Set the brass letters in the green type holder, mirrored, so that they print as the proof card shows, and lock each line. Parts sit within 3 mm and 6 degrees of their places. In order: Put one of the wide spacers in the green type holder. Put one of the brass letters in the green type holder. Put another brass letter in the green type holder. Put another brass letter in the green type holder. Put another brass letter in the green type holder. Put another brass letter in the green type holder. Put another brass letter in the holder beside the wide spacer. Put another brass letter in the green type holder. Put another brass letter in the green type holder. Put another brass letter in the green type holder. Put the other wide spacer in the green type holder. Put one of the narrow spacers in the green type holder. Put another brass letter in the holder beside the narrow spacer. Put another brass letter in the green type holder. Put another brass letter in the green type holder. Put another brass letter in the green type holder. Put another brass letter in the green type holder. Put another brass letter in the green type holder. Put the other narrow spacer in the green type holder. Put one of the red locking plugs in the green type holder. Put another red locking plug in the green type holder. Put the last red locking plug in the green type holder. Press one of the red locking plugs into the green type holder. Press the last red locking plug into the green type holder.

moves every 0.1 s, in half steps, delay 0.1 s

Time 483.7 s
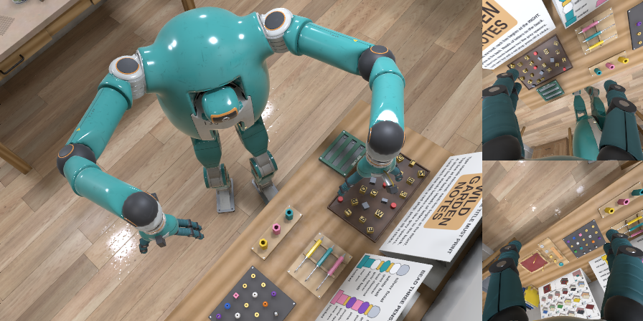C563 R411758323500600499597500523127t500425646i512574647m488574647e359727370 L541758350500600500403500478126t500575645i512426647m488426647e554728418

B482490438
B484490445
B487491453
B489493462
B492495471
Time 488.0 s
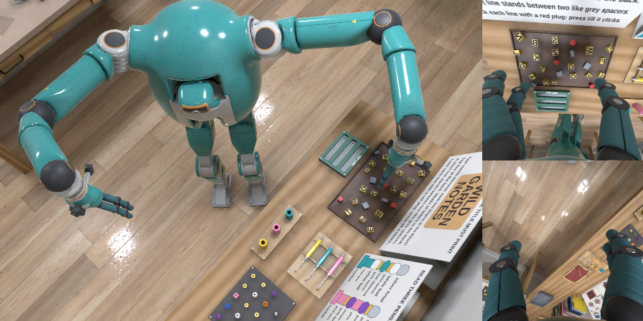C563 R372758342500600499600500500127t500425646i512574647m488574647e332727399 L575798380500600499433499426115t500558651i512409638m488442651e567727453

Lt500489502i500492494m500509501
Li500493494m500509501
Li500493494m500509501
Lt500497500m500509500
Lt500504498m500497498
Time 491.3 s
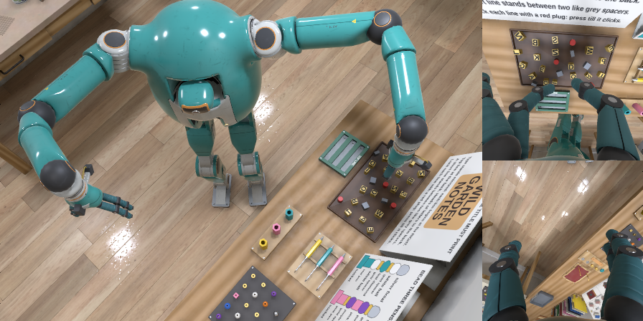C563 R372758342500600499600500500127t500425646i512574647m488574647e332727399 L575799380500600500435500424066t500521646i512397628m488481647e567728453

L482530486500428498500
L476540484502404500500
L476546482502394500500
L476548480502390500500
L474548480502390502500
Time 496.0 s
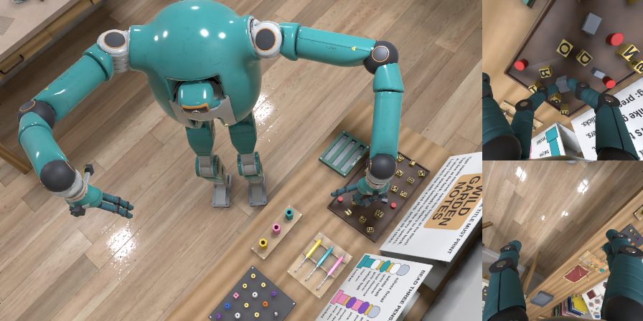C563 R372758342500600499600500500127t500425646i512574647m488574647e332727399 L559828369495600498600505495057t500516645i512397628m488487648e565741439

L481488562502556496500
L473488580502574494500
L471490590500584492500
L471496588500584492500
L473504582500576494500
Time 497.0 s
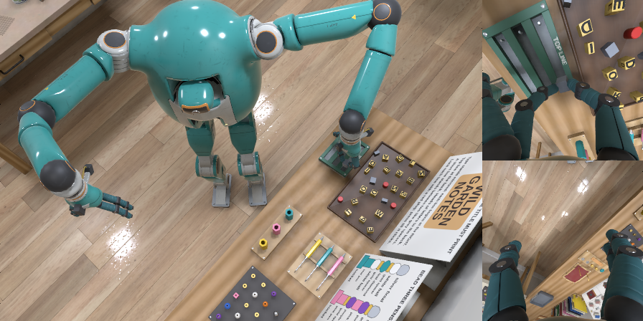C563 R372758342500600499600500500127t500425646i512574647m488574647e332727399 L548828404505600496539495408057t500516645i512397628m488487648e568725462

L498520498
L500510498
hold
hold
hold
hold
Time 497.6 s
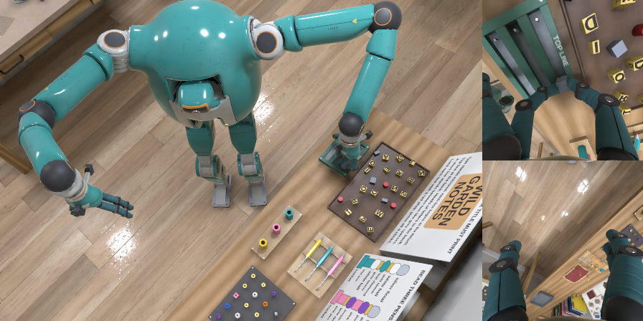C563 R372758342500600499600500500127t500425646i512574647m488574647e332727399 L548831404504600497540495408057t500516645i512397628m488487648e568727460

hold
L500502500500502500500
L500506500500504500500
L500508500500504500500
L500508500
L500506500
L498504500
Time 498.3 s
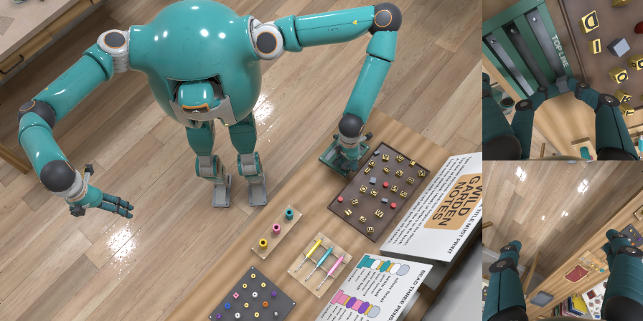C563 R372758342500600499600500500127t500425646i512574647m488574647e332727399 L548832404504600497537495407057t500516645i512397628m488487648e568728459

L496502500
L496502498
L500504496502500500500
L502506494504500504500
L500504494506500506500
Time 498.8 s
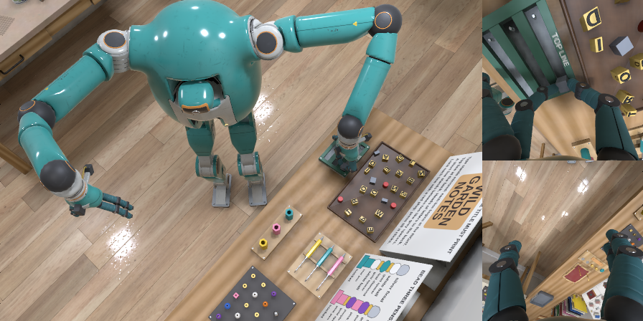C563 R372758342500600499600500500127t500425646i512574647m488574647e332727399 L547834403504600498538497407057t500516645i512397628m488487648e568729458

hold
hold
hold
Lt500506500m500496499
hold
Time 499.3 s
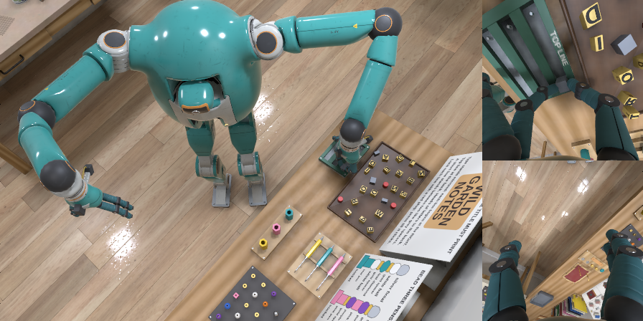C563 R372758342500600499600500500127t500425646i512574647m488574647e332727399 L547834403502600500537500407057t500516645i512397628m488487648e568730457

hold
Lm500495500
Lt500500501m500497500
hold
hold
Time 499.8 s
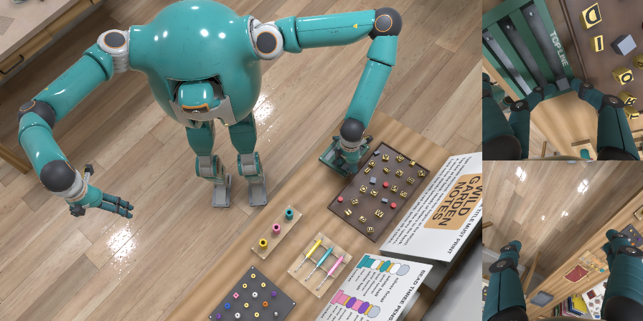C563 R372758342500600499600500500127t500425646i512574647m488574647e332727399 L547834403502600500538499407065t500521645i512397628m488481647e568730457

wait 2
L500492500
L500484500
L502480500
L508480502
L526484504500504502500
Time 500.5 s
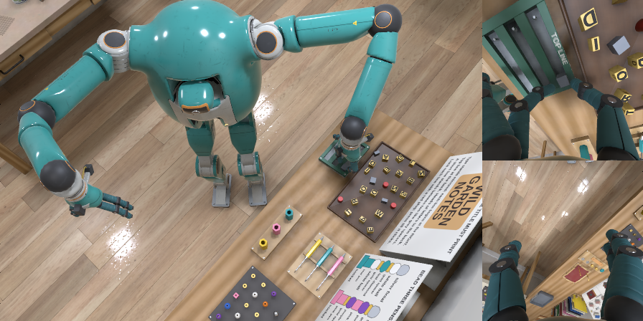C563 R372758342500600499600500500127t500425646i512574647m488574647e332727399 L548830403502600500538499407065t500521646i512397628m488481647e568727459

L550488505500510502500
L582490509502514502500
L608490512504518504500
L620496514504522504500
L620502514502522502500
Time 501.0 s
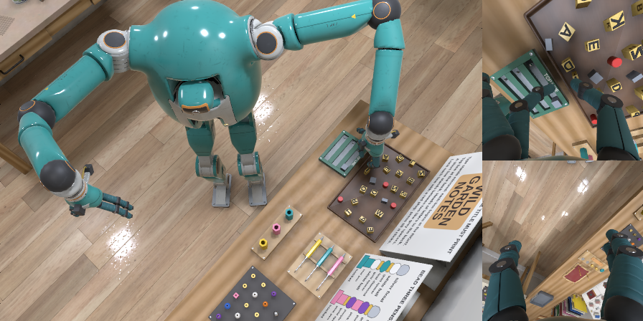C563 R372758342500600499600500500127t500425646i512574647m488574647e332727399 L571827406499600502524503403065t500521646i512397628m488481647e568724464

L610508512502520502500
L596512512504518500500
L572510509502514500500
L544508505500510500500
L520506504
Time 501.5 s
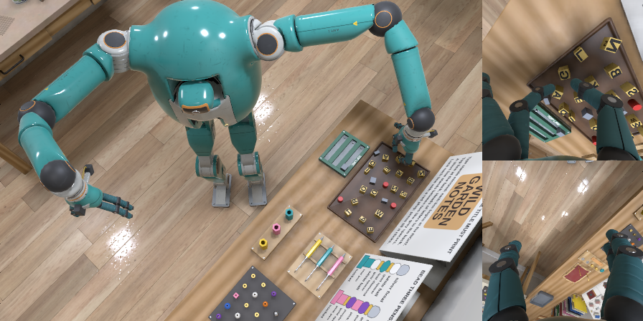C563 R372758342500600499600500500127t500425646i512574647m488574647e332727399 L594830408497600504510504401065t500521646i512397628m488481647e569728461

L506504500
hold
hold
L500500500
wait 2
L500512498
L500522498
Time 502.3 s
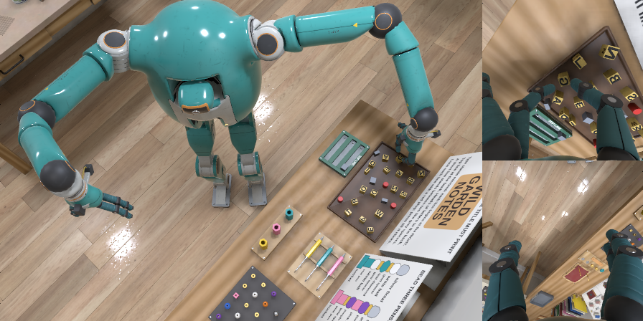C563 R372758342500600499600500500127t500425646i512574647m488574647e332727399 L595830408498600504509504401065t500521646i512397628m488481647e569729460

L500522498
L500516500
L500510500
hold
hold
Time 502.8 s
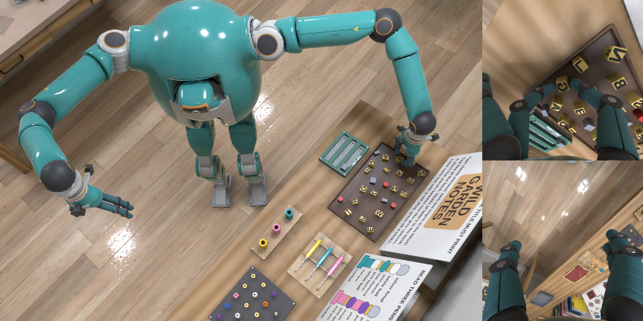C563 R372758342500600499600500500127t500425646i512574647m488574647e332727399 L594835408497600504509504401065t500521646i512397628m488481647e569732459

hold
Lt500495500m500503501
hold
Lm500504500
Lm500505499
Lm500505499
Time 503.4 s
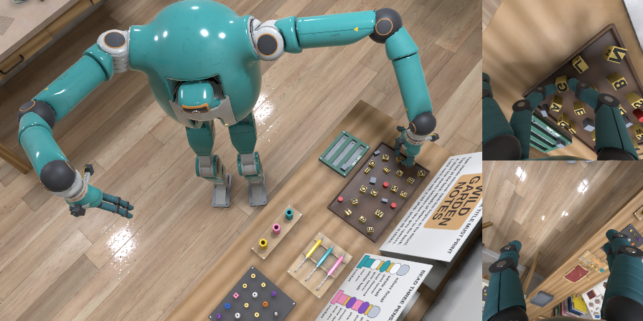C563 R372758342500600499600500500127t500425646i512574647m488574647e332727399 L594835408498600504509504401059t500516646i512397628m488484647e569732459

Lm500505499
Lt500499499m500505500
Lt500497498
Lt500496498m500505499
Lt500495498m500507498
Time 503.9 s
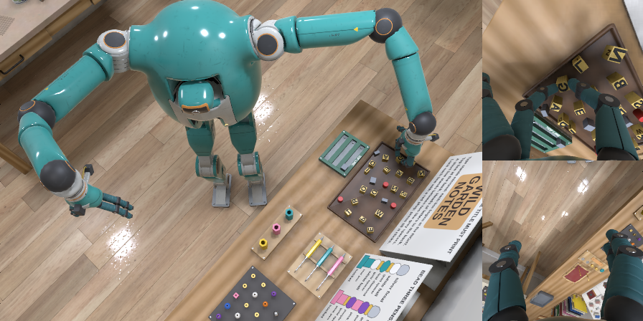C563 R372758342500600499600500500127t500425646i512574647m488574647e332727399 L594835408498600504509504401057t500516645i512397628m488487648e569732459

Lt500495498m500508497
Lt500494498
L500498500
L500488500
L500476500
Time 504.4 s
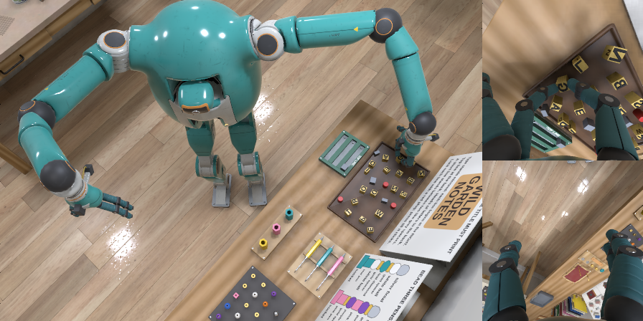C563 R372758342500600499600500500127t500425646i512574647m488574647e332727399 L594835408497600504509504401057t500516645i512397628m488487648e569732459

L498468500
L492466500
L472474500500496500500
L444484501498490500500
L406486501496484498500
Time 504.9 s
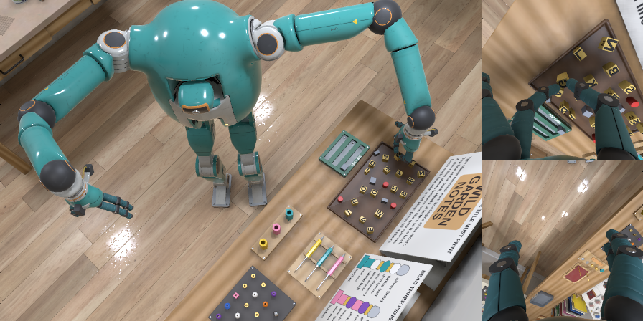C563 R372758342500600499600500500127t500425646i512574647m488574647e332727399 L588827408498600503513504401050t500511644i512397628m488493646e568725463

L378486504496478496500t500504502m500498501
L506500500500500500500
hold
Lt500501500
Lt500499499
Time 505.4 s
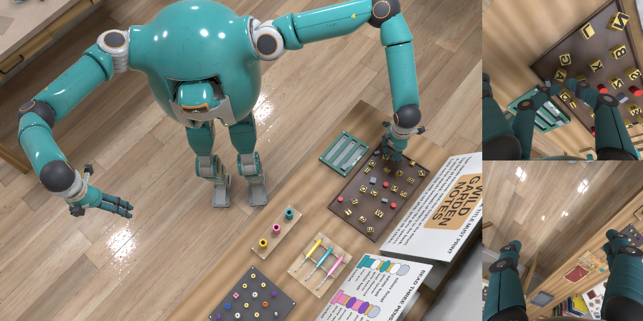C563 R372758342500600499600500500127t500425646i512574647m488574647e332727399 L583826408498600502516503401054t500515645i512396628m488491647e567723464

hold
Lt500500499
L516506502502504500500t500501501
L534514503502508502500
L540518503502510502500t500501501
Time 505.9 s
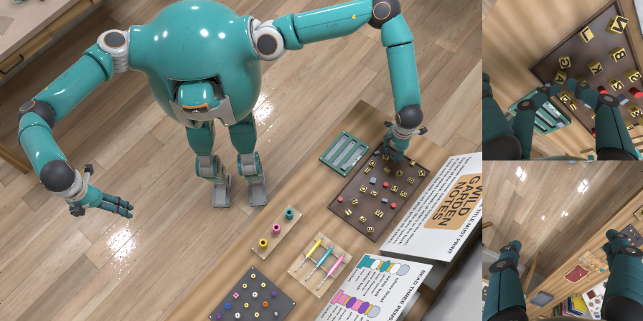C563 R372758342500600499600500500127t500425646i512574647m488574647e332727399 L586827408498600503513504401054t500515645i512396628m488491647e568725463

L536518501502508500500
L522514502502504500500
L508508502
hold
L500502500
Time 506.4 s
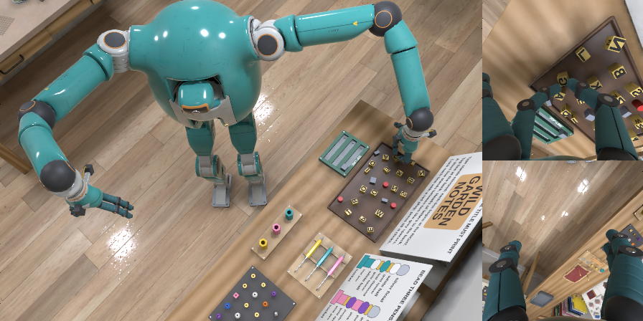C563 R372758342500600499600500500127t500425646i512574647m488574647e332727399 L591830409498600505510505401054t500515646i512396628m488491647e568728461

hold
hold
Lt500505500m500496499
hold
hold
Lt500502500m500495500
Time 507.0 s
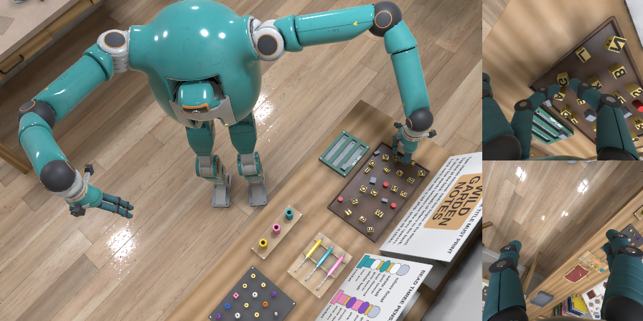C563 R372758342500600499600500500127t500425646i512574647m488574647e332727399 L591830409498600505510505401060t500520646i512396628m488488646e568728461

Lm500495501
Lm500494501
hold
hold
hold
L500510500
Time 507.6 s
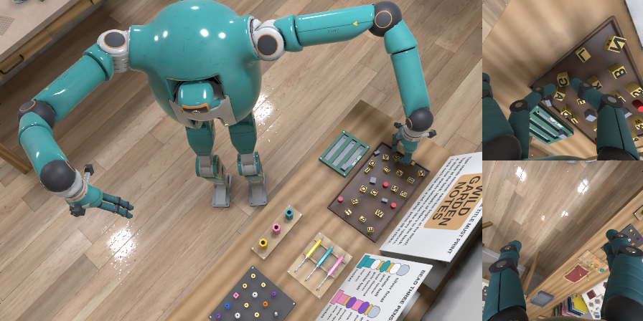C563 R372758342500600499600500500127t500425646i512574647m488574647e332727399 L591830409498600505510505401065t500521646i512396628m488481647e568728461

L500520500500502500500
L500522500
L500516498
L500508500
hold
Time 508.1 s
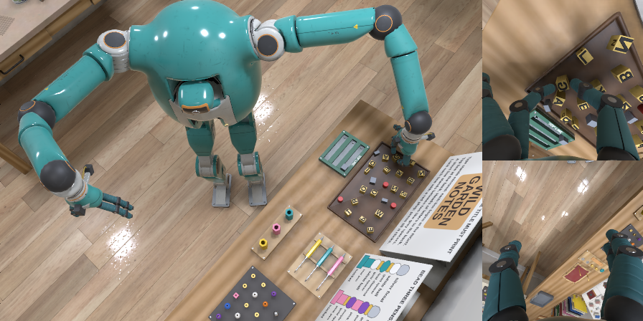C563 R372758342500600499600500500127t500425646i512574647m488574647e332727399 L591835408498600505509505400065t500521646i512396628m488481647e569730460

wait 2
Lt500495500m500503501
hold
Lm500504501
Lm500505500
Lm500506499
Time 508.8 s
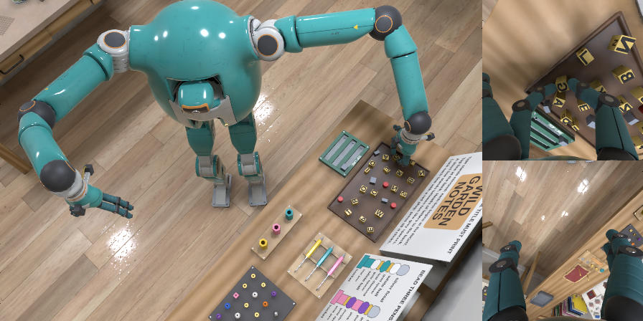C563 R372758342500600499600500500127t500425646i512574647m488574647e332727399 L591835409498600505509505400059t500516646i512396628m488484648e569730460

Lm500507498
Lm500508497
Lt500498499m500508497
Lt500496498m500508497
Lt500494498
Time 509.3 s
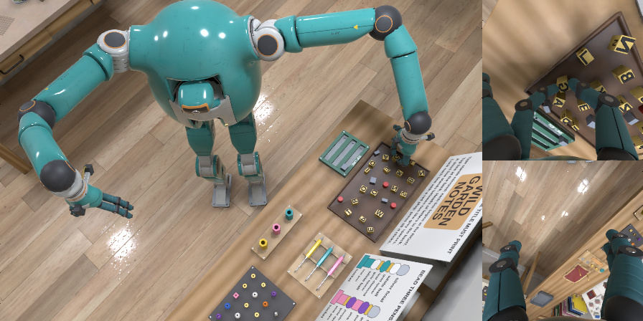C563 R372758342500600499600500500127t500425646i512574647m488574647e332727399 L591835409498600505509505400058t500517646i512396628m488488647e569730460

Lt500493497
Lt500491497
L500498500
L500488500
L500476500
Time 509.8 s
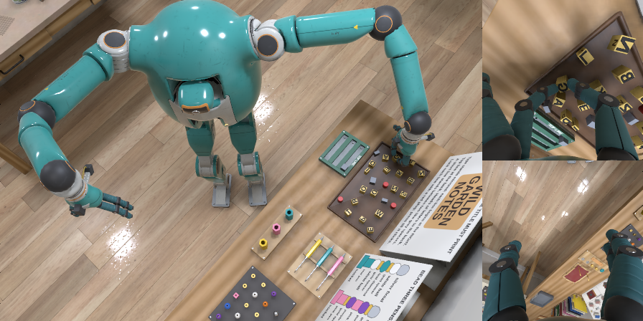C563 R372758342500600499600500500127t500425646i512574647m488574647e332727399 L591835409498600505509505400056t500515645i512396628m488487647e569730460

L498466500
L492464500
L472474500498496500500
L448484501496490498500
L412488501494484496500
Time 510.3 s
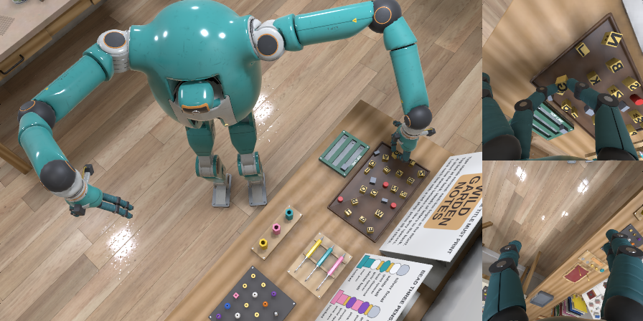C563 R372758342500600499600500500127t500425646i512574647m488574647e332727399 L589827409498600504510504401056t500515645i512396628m488486648e568725463

L384488504492480494500
L372492506490478494500
L372498504490476494500
L380506504492478494500
L394510504494480494500
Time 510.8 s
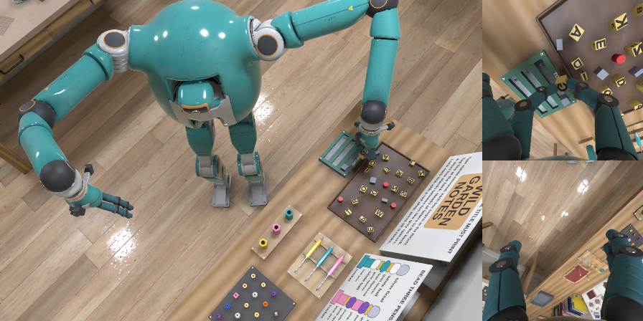C563 R372758342500600499600500500127t500425646i512574647m488574647e332727399 L556825410505600495530494405056t500515645i512396628m488486648e566718467

L424510501496486496500
L452508501496490498500
L476516500
L490526500
L498520498
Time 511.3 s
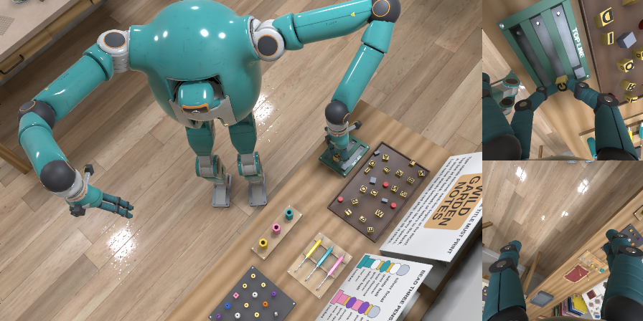C563 R372758342500600499600500500127t500425646i512574647m488574647e332727399 L541829410509599492538489408056t500514645i512396628m488486648e568724463

L500508498
L500502500
hold
hold
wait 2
L500500498502500502500
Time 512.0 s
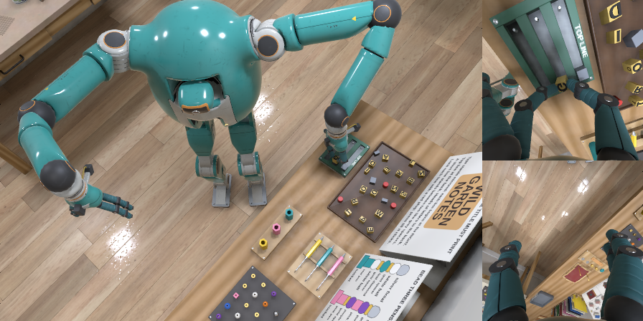C563 R372758342500600499600500500127t500425646i512574647m488574647e332727399 L541831410509599493538490408056t500514645i512396628m488486648e568725462

L502500496502502504500
L502502494502502504500
hold
L500504500
L500506500
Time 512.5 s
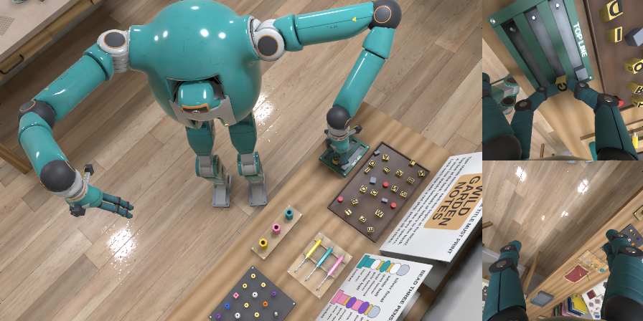C563 R372758342500600499600500500127t500425646i512574647m488574647e332727399 L541831409506600494538492408056t500514645i512396628m488486648e568726462

L498508500
L498504502
L498502502
L498502500
L498506496502500502500
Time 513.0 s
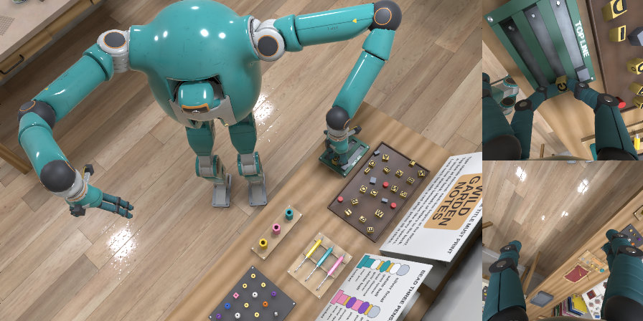C563 R372758342500600499600500500127t500425646i512574647m488574647e332727399 L540833409507600494538492408056t500514645i512396628m488486648e568727461

L500508494506500508500
L500506494506500508500
L500502498504500504500
hold
hold
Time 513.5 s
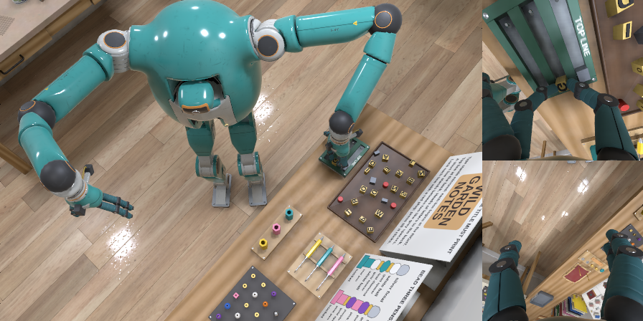C563 R372758342500600499600500500127t500425646i512574647m488574647e332727399 L540834408502600498538497408056t500514645i512396628m488486648e569729460

Lt500506500m500496500
L500500500t500505499
hold
Lt500503500m500496500
Lt500501501m500498500
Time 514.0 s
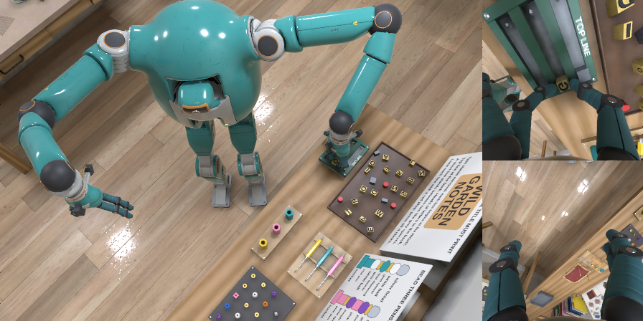C563 R372758342500600499600500500127t500425646i512574647m488574647e332727399 L540834408502600498538497408062t500519644i512396628m488483648e569729460

hold
Lt500501502
hold
Lt500501501
hold
Lt500501500
Lt500502499
L500500500
L500494500t500503499
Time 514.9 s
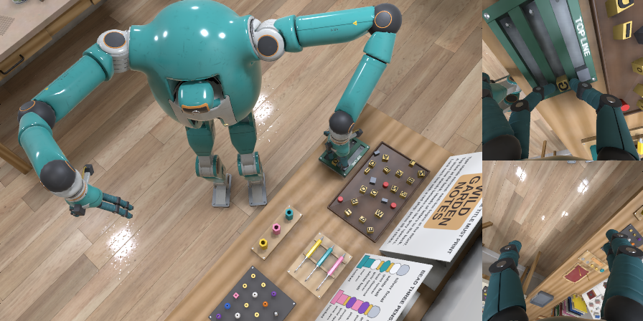C563 R372758342500600499600500500127t500425646i512574647m488574647e332727399 L540834408502600498538497408063t500519645i512396628m488481648e569729460

L500486498
L502480498t500501500
L506478500500504500500t500499501
L524482502500516502500m500499499
L544488501502530502500
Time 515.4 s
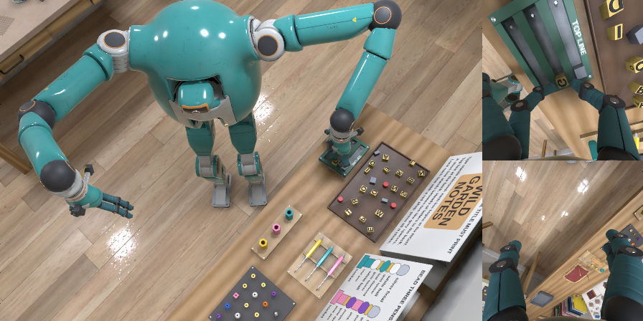C563 R372758342500600499600500500127t500425646i512574647m488574647e332727399 L541829408502600498535497407065t500521645i512396628m488481648e568724462

L570492499504546502500
L590492499504562502500
L600494498504570502500
L602500498506572502500
L598506500506570500500
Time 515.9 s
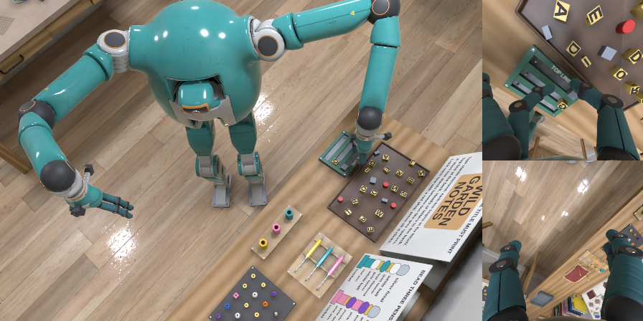C563 R372758342500600499600500500127t500425646i512574647m488574647e332727399 L563827408500600501485501401065t500520645i512396628m488480647e567722465

L590512501506566500500
L570510499504552498500
L546508499502536498500
L524506502502520498500
L508506500
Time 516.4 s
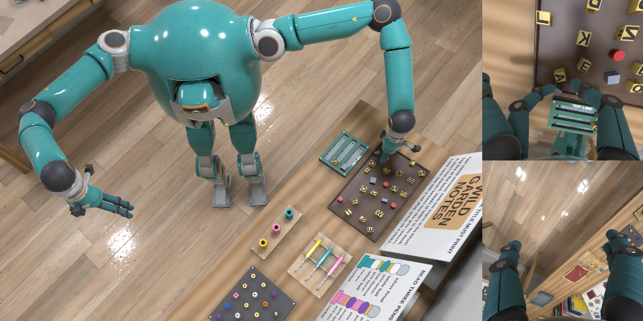C563 R372758342500600499600500500127t500425646i512574647m488574647e332727399 L582830408501600505441505419065t500520645i512396628m488480647e568726462

hold
hold
hold
L500512500
L500522500
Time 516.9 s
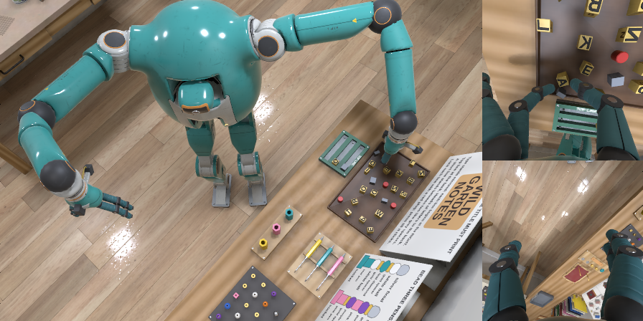C563 R372758342500600499600500500127t500425646i512574647m488574647e332727399 L583831408502600505440505420065t500520645i512396628m488480647e568727462

L500524502
L502518500
L500510500
L500502500
hold
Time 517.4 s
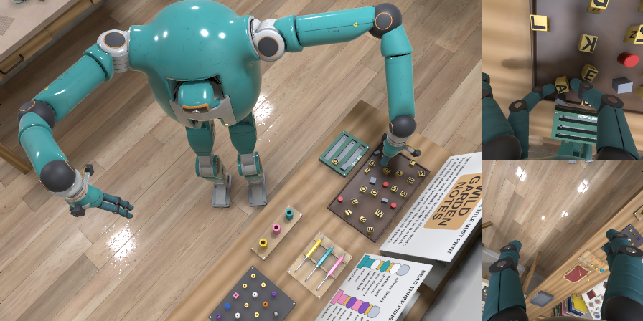C563 R372758342500600499600500500127t500425646i512574647m488574647e332727399 L583835408502600505440505420065t500520645i512396628m488480647e569729461

hold
Lt500495500m500503501
hold
Lm500503501
Lm500505500
Lm500505499
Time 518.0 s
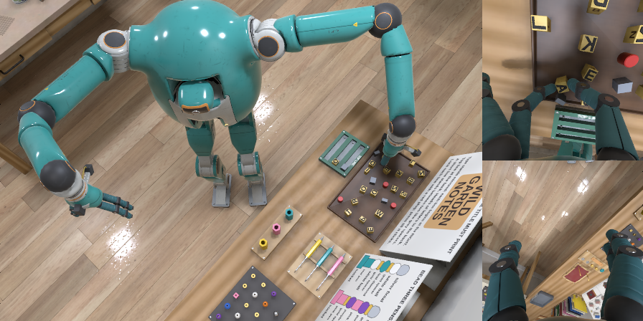C563 R372758342500600499600500500127t500425646i512574647m488574647e332727399 L583835408502600505440505420059t500516645i512396628m488484648e569729461

Lm500506499
Lm500506499
Lt500499500m500506498
Lt500498500m500507498
Lt500497499m500508497
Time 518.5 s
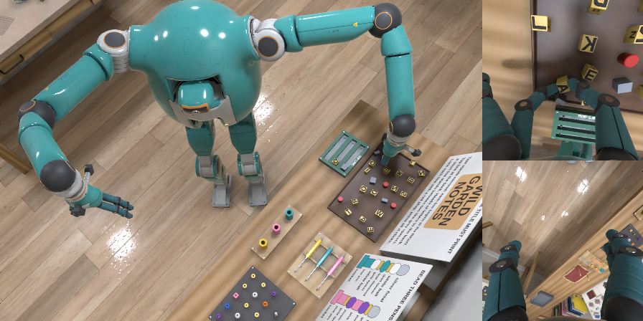C563 R372758342500600499600500500127t500425646i512574647m488574647e332727399 L583835408502600505440505420058t500517646i512396628m488487647e569729461

Lt500495499
Lt500494498m500508497
L500498500
L500488500
L500476500
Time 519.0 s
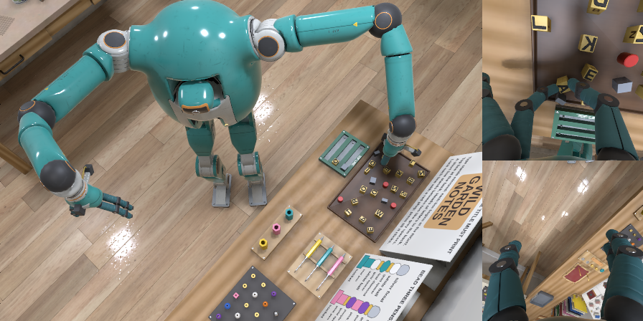C563 R372758342500600499600500500127t500425646i512574647m488574647e332727399 L583834408502600505440505420057t500516646i512396628m488487647e569728461

L498468500
L492466500500498500500
L478474502498486502500
L460484507496470502500
L436488511494448500500
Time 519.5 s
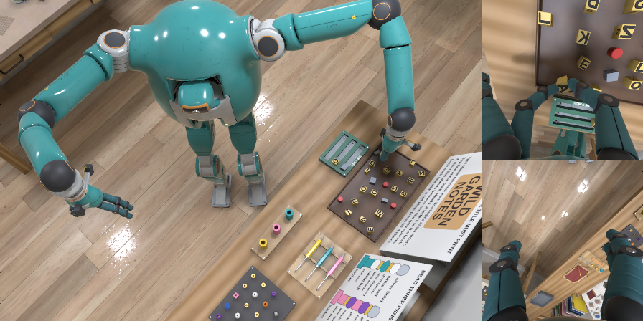C563 R372758342500600499600500500127t500425646i512574647m488574647e332727399 L578827408501600504450504414057t500516646i512396628m488487647e567722464

L414488513490430500500
L408492513490426498500
L412496513492428498500
L416504513492430498500
L420508513494434498500
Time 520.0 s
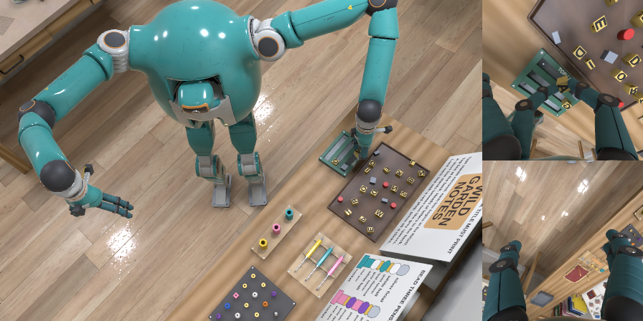C563 R372758342500600499600500500127t500425646i512574647m488574647e332727399 L555826412503600496513496401057t500516646i512396628m488487647e565716468

L436508509496448498500
L456506505496464498500
L476514502498480500500
L490524500500492500500
L498522500
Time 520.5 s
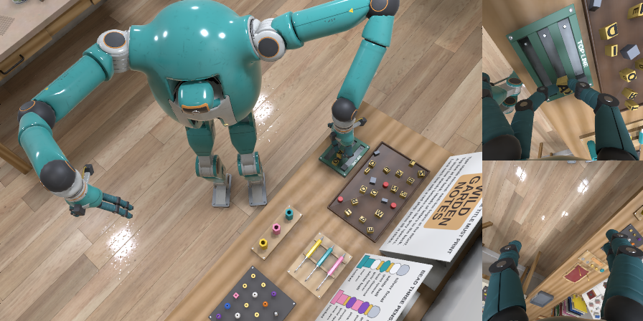C563 R372758342500600499600500500127t500425646i512574647m488574647e332727399 L544829413506600494541492409057t500516646i512396628m488487647e566720465

L500512500
hold
hold
L500500500
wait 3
L498502498500502500500
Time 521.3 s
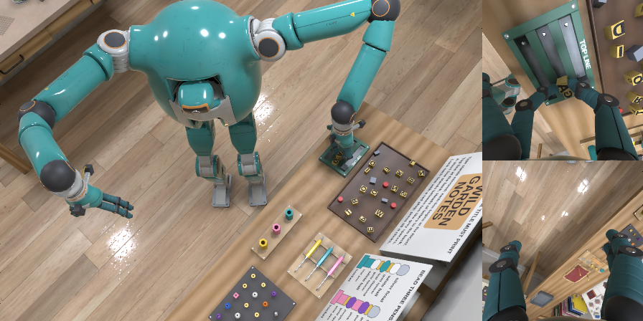C563 R372758342500600499600500500127t500425646i512574647m488574647e332727399 L544831413506600495541493409057t500516646i512396628m488487647e567722464

L498506496498504498500
L500506496
L500506500
L498504502
L496502502
